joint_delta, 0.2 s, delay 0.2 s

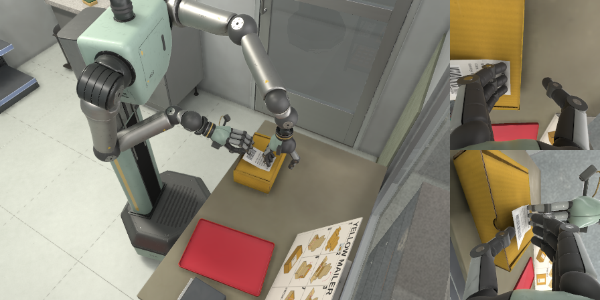R joints -21 0 -44 126 51 -30 -21, 471 -56 951, 90 2 -43, 43 -10 90, 29, tips 0 -26 145, 23 19 146, 0 21 146, -23 17 146. L joints 96 -14 -126 52 -62 26 -28, 608 -71 930, 3 -1 -100, 99 -17 3, 61, tips 0 40 145, 23 -39 147, 0 -39 147, -23 -39 147. Torso joints 800. Base. Camera 645 -867 1934, -20 61 -77, 96 28 -3

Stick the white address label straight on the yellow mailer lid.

R488498491511508507488499t500501498i500501500m500499500r500502500 L492507502513514474508501t500500500i500502501m500499501r500501501 B500500500
